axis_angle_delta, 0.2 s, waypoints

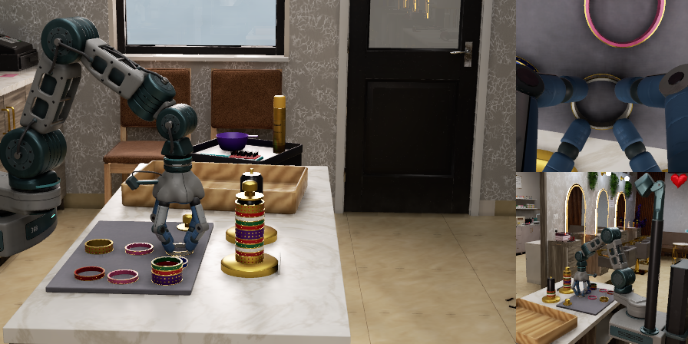R 549 -121 924, 0 0 -100, 46 89 0, 40, tips 0 -30 155, 29 0 155, 0 29 155, -29 0 155. Base. Camera 983 -1840 1494, -15 96 -23, 99 15 0

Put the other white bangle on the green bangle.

position: 0.1 -1.2 1.7; rotation: -0.05 1.00 -0.07 0.2; gripper: 2.4; thumb: 0.0 0.6 -0.1; index: -0.8 0.0 -0.2; middle: 0.0 -0.9 -0.3; ring: 0.9 0.0 -0.2
base: 0.0 0.0 0.0
